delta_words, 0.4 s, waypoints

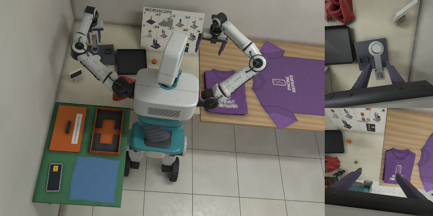R 420 1427 1163, 0 100 0, 100 0 -8, 128. L -282 1650 1371, 0 100 0, -99 0 -15, 55. Base. Camera 1789, 9 88 47, 99 -10 0

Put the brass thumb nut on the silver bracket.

L right 6 up 46 near 3 tipaway 0 close 1 B500500500
